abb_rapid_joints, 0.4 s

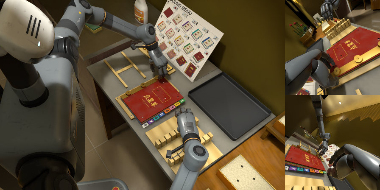R joints 38 31 -66 80 -36 30 77, 482 136 152, 5 64 -77, 5 77 64, 12, tips 17 32 123, 25 61 125, 6 61 124, -14 61 121. L joints 13 86 -54 72 -30 49 74, 448 478 77, 0 1 -100, -54 84 1, 38, tips 17 -20 123, 26 -76 125, 6 -74 124, -13 -40 66. Torso joints 799. Base. Camera 261 -395 1042, 8 61 -79, 99 -13 -1
T_ROB_R: MoveAbsJ [37.6,31.1,-66.2,80.1,-36.5,30.5,77.0], vmax, fine, tool0;
T_ROB_R: g_MoveTo 12.2;
T_ROB_R: Set_thumb [16.8,32.4,123.2];
T_ROB_R: Set_index [24.8,61.2,124.8];
T_ROB_R: Set_middle [5.6,61.0,124.4];
T_ROB_R: Set_ring [-13.9,61.4,120.8];
T_ROB_L: MoveAbsJ [13.1,85.8,-54.3,72.5,-30.0,48.6,73.6], vmax, fine, tool0;
T_ROB_L: g_MoveTo 38.1;
T_ROB_L: Set_thumb [17.3,-20.3,123.0];
T_ROB_L: Set_index [26.2,-75.9,125.0];
T_ROB_L: Set_middle [5.6,-73.9,124.4];
T_ROB_L: Set_ring [-13.1,-39.9,65.8];
Set_torso [799.1];
Set_base [0.0,0.0,0.0];

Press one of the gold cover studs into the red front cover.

T_ROB_R: MoveAbsJ [37.7,31.1,-66.2,80.1,-36.5,30.5,77.1], vmax, fine, tool0;
T_ROB_R: g_MoveTo 12.1;
T_ROB_R: Set_thumb [16.9,32.3,123.2];
T_ROB_R: Set_index [24.6,61.8,124.7];
T_ROB_R: Set_middle [5.6,60.3,124.4];
T_ROB_R: Set_ring [-13.4,60.7,120.7];
T_ROB_L: MoveAbsJ [7.5,89.7,-51.5,74.9,-21.8,38.5,81.8], vmax, fine, tool0;
T_ROB_L: g_MoveTo 36.2;
T_ROB_L: Set_thumb [17.2,-20.4,123.0];
T_ROB_L: Set_index [26.4,-73.8,124.5];
T_ROB_L: Set_middle [5.6,-73.4,124.1];
T_ROB_L: Set_ring [-13.3,-40.0,65.9];
